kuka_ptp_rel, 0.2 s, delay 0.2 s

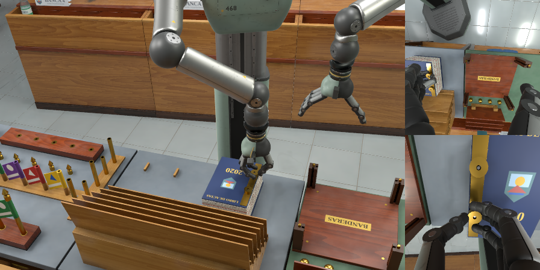R joints 82 8 -118 91 -61 -9 -83, 451 -10 114, 1 0 -100, -25 -97 -1, 18, tips 0 -15 143, 23 4 142, 0 21 147, -23 4 142. L joints 108 49 -115 124 -72 5 51, 428 225 303, -2 -4 -100, 38 92 -4, 126, tips 0 93 134, 23 -90 136, 0 -91 136, -23 -91 136. Torso joints 893. Base. Camera 1560 -166 1165, -78 -1 -62, 4 100 -6

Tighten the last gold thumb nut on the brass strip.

R: PTP_REL {A1 -2.69, A2 1.12, A3 3.95, A4 -0.41, A5 -3.06, A6 -2.61, A7 20.01}
R: GRIP(3.7)
R: SET_thumb({thumb_x 0.0, thumb_y -2.2, thumb_z 0.5})
R: SET_middle({middle_x 0.0, middle_y 1.6, middle_z 1.0})
